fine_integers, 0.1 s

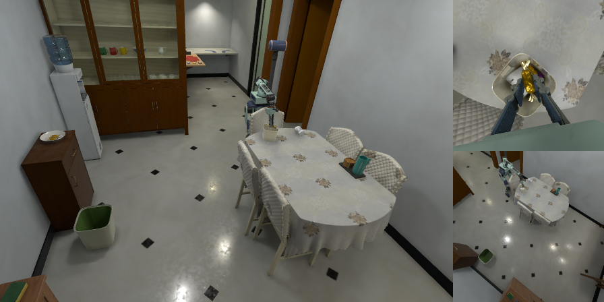R 712 -154 945, 17 13 -98, 62 -78 0, 24. Base. Camera 2699 -1174 2031, -80 23 -55, 24 97 6
71161,-15447,94513,-28866,-10095,-3104,2411,0,0,0

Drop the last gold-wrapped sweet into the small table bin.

71034,-15322,94323,-30274,-5753,-3168,2197,-19,-27,2
